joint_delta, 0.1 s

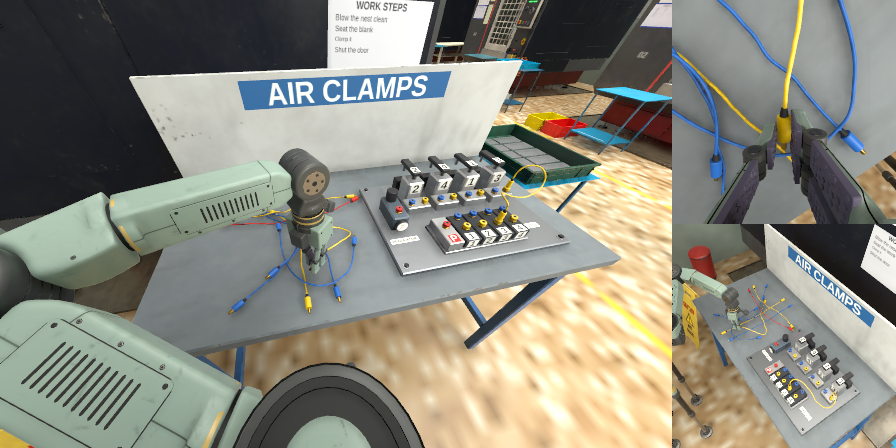R joints -73 109 78 130 69 86 -23, 575 25 46, 1 0 -100, -58 -81 0, 13. Torso joints 611. Base. Head -4 44. Camera 238 -5 494, 72 -5 -69, -7 -100 0

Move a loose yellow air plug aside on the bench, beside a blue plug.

R513481511523520502385487 B500500500
